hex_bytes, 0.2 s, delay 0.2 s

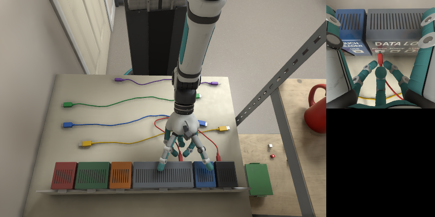R 96 693 167, 1 72 -70, -59 57 58, 89, tips 0 -121 126, 111 -36 129, 9 12 145, 13 -17 93, -15 -5 146. Base. Camera 756, 5 90 43, 100 -6 0

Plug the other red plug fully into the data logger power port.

7EB8247F88008008006AE80080080080080080080D809806800800800800800800800800800
